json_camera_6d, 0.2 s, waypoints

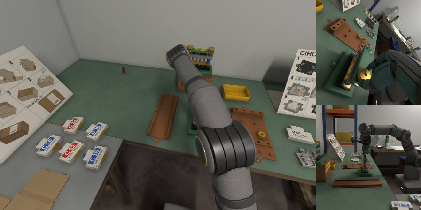R 164 7 588, 0 72 69, 88 33 -34, 13, tips 12 21 105, 12 57 105, 6 37 53. Base. Camera 1345, 0 -73 -69
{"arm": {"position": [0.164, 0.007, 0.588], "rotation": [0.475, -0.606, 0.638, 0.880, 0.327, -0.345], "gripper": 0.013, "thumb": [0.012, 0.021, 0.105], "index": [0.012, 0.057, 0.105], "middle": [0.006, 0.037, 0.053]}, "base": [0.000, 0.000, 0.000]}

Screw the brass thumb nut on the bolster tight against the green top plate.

{"arm": {"position": [0.164, 0.007, 0.587], "rotation": [0.257, -0.666, 0.700, 0.967, 0.176, -0.187], "gripper": 0.000, "thumb": [0.012, 0.020, 0.105], "index": [0.012, 0.058, 0.105], "middle": [0.006, 0.037, 0.053]}, "base": [0.000, 0.000, 0.000]}
